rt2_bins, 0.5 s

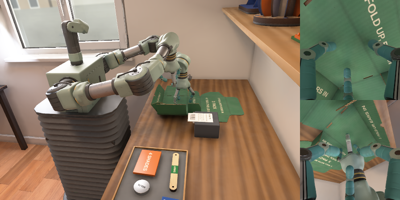R 490 100 191, -1 30 -96, -35 89 28, 44, tips 0 -30 133, 26 15 133, -26 15 133. L 541 200 29, -1 0 -100, 100 -1 -1, 77, tips 0 48 146, 33 -20 147, -41 -32 147. Base. Camera 596 -933 622, -19 87 -46, 98 18 -7

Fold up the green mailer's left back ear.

0 127 128 129 127 128 128 152 128 124 133 136 133 137 120 133 136 128 128 134 126 129 142 142 128 119 122 122 131 119 135 136 121 128 128 128
